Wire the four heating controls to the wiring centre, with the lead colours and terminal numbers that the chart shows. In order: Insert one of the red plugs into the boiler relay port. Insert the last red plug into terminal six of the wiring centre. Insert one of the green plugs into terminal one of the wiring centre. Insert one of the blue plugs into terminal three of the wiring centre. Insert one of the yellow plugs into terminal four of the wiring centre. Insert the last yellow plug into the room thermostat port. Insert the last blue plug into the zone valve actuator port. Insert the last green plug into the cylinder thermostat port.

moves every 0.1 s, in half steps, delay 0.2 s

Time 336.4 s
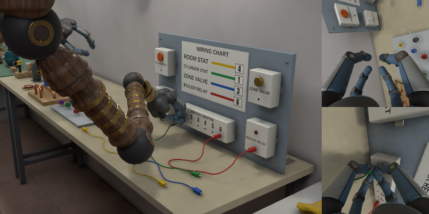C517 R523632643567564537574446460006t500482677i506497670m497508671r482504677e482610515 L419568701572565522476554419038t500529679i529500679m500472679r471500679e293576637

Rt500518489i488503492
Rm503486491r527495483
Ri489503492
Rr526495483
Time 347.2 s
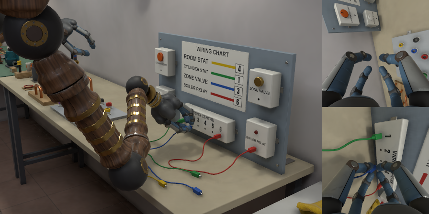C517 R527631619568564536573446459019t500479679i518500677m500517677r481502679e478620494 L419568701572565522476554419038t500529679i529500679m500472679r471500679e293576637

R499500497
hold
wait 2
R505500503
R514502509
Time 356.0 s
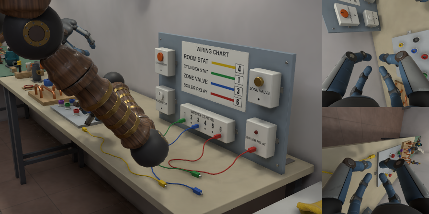C517 R427631647458565563532446578037t500472678i528500679m500528679r471500679e492608507 L419568701572565522476554419038t500529679i529500679m500472679r471500679e293576637

R466548544
R467546542
R472540536
R480530528e486492531
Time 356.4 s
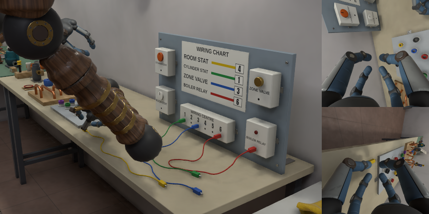C517 R420641656457566562532447579037t500472678i528500679m500528679r471500679e486607515 L419568701572565522476554419038t500529679i529500679m500472679r471500679e293576637

R486522520e491492524
R491514511
R493508506t500502500i497500500m500497500r503500500
R496504500t500507500i495500500m500495500r505500500
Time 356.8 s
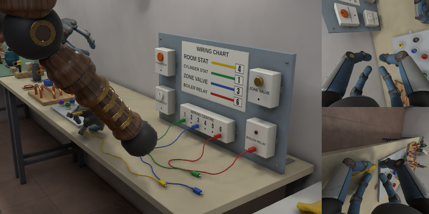C517 R416647661458566562532447578037t500472678i528500679m500528679r471500679e484606520 L419568701572565522476554419038t500529679i529500679m500472679r471500679e293576637

R499502497t500504500i495500500
Rt500504500i494500500m500495500r505500500
R503502495t500504500i495500500m500495500r505500500
Rt500501500i498500499m500499499r501500499
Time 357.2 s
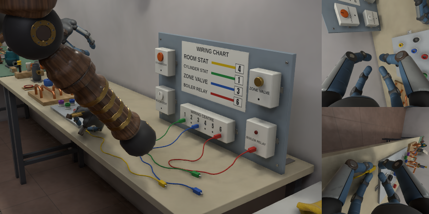C517 R416648662458566562532447578027t500477678i523500679m500524679r476500679e483606520 L419568701572565522476554419038t500529679i529500679m500472679r471500679e293576637

R501502494t500501499i496500498m500497498r504499498
R500500496
Rt500502499i496500498m500496498r505498498
R499490497m500497499
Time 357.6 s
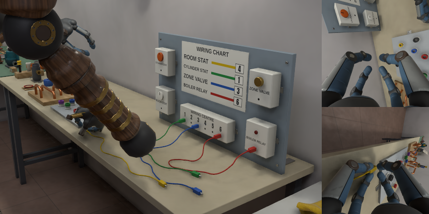C517 R416648661458566562532447578022t500479678i519500678m500520677r478502678e483607519 L419568701572565522476554419038t500529679i529500679m500472679r471500679e293576637

R501482498
R501470498
R499464497
R499462497499500502500
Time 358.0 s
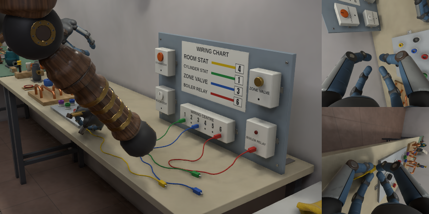C517 R417645661458566562532447578019t500479678i516500676m500517676r479501678e484606520 L419568701572565522476554419038t500529679i529500679m500472679r471500679e293576637

R499466497
R499478497t500503499r503497499
R499490497
hold
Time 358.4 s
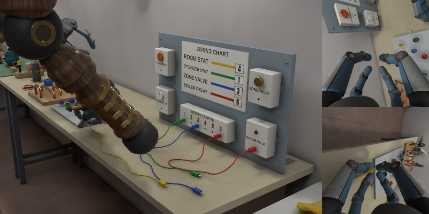C517 R416639661457566562533447578019t500479678i516500676m500517676r479501678e485605521 L419568701572565522476554419038t500529679i529500679m500472679r471500679e293576637

hold
R517488488e514494493
R536478475e525496479
R556472460e531502461
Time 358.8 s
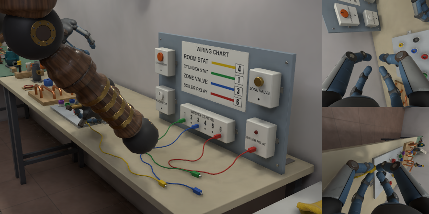C517 R418638661457566562533447578018t500479678i516500676m500517676r478501679e486604520 L419568701572565522476554419038t500529679i529500679m500472679r471500679e293576637

R566474447e533506447
R575478438500500500500e531508437
R578482435500504500500e526512430
R577486434500516500500e507524424
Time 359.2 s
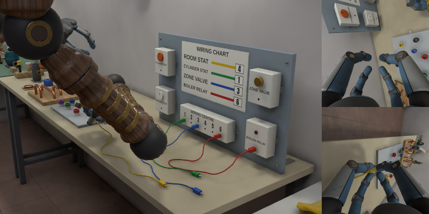C517 R432632650458565563533447578018t500479678i516500676m500517676r478501679e493606508 L419568701572565522476554419038t500529679i529500679m500472679r471500679e293576637

R574488435500528500500e486536421
R565492440500534500500
R562494447498536499500
R558494452498536499500
